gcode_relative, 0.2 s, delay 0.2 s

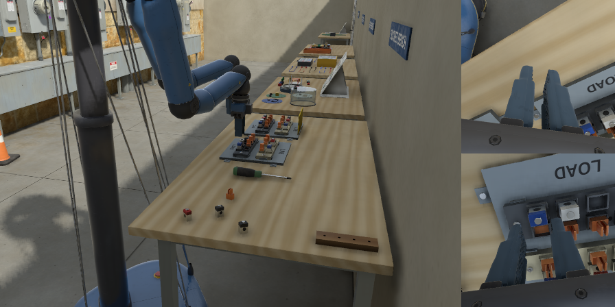R 416 9 98, 0 0 -100, 57 82 0, 29. L 501 339 97, 0 1 -100, 97 26 0, 14. Base. Camera -138 -1402 564, 32 88 -34, 94 -34 0

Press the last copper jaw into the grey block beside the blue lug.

M100 (base) 3.9 17.6 -3.2
